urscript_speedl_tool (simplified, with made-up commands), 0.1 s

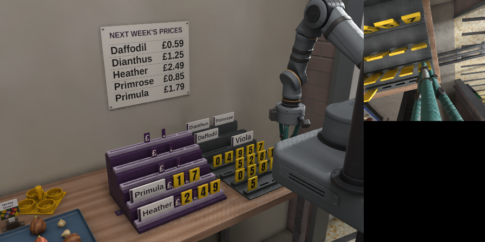R 379 571 1110, 0 100 0, 48 0 88, 12. Base. Camera 623, -1 36 93, 100 2 0

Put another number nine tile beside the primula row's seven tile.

speedl(in_tool([-0.002, -0.002, -0.027, 0.00, 0.00, 0.00]), a=5)
rq_move(255)
set_base([0.000, 0.000, 0.00])
